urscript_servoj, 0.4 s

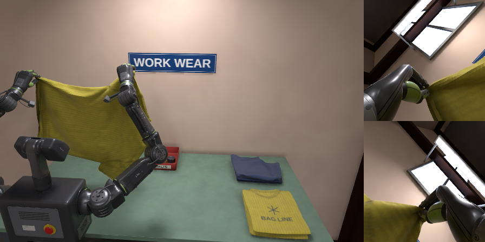R joints 113 40 -36 92 41 -58 11, 486 -240 724, 100 1 -10, 9 31 95, 0, tips 15 38 125, 22 52 126, 3 50 126, -12 47 122, -28 49 110. L joints 144 56 -89 102 37 -43 53, 485 237 685, 99 0 -11, -10 24 -96, 0, tips 14 -36 125, 20 -53 126, 1 -50 127, -13 -47 122, -27 -49 110. Torso joints 335. Base. Camera -819 -613 994, 92 7 -37, 7 -100 0
servoj([1.9636, 0.6969, -0.6196, 1.6039, 0.7171, -1.0052, 0.1991]) # right
rq_move(255) # right
set_thumb([0.015, 0.038, 0.125]) # right
set_index([0.022, 0.052, 0.126]) # right
set_middle([0.003, 0.050, 0.126]) # right
set_ring([-0.012, 0.047, 0.122]) # right
set_little([-0.028, 0.049, 0.110]) # right
servoj([2.5099, 0.9777, -1.5525, 1.7719, 0.6509, -0.7511, 0.9171]) # left
rq_move(255) # left
set_thumb([0.014, -0.036, 0.125]) # left
set_index([0.020, -0.053, 0.126]) # left
set_middle([0.001, -0.050, 0.127]) # left
set_ring([-0.013, -0.047, 0.122]) # left
set_little([-0.027, -0.049, 0.110]) # left
set_torso([0.335])
set_base([0.000, 0.000, 0.0000])

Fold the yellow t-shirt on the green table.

servoj([1.9792, 0.6839, -0.6176, 1.5851, 0.7057, -0.9899, 0.1897]) # right
set_thumb([0.019, 0.072, 0.108]) # right
set_index([0.019, 0.031, 0.117]) # right
set_middle([0.004, 0.040, 0.120]) # right
servoj([2.5146, 0.9647, -1.5448, 1.7442, 0.6549, -0.7363, 0.8987]) # left
set_thumb([0.019, -0.070, 0.109]) # left
set_index([0.019, -0.032, 0.117]) # left
set_middle([0.005, -0.039, 0.121]) # left
set_ring([-0.013, -0.048, 0.122]) # left
